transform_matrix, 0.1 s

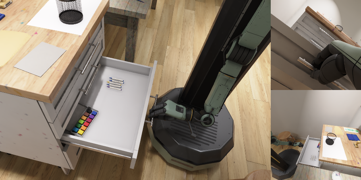R 258 -266 487, 11 -76 -64, 7 -64 77, 0, tips 20 46 148, 30 63 150, 10 60 149, -13 52 67. Camera 818 -251 1354, -61 -13 -78, -33 94 10
matrix: 0.992 0.074 0.105 0.258 0.128 -0.637 -0.760 -0.266 0.011 0.767 -0.642 0.487; gripper: 0.000; thumb: 0.020 0.046 0.148; index: 0.030 0.063 0.150; middle: 0.010 0.060 0.149; ring: -0.013 0.052 0.067

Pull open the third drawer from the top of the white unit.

matrix: 0.992 0.078 0.103 0.254 0.129 -0.623 -0.772 -0.244 0.004 0.779 -0.627 0.490; thumb: 0.024 0.074 0.136; index: 0.027 0.050 0.145; middle: 0.007 0.050 0.143
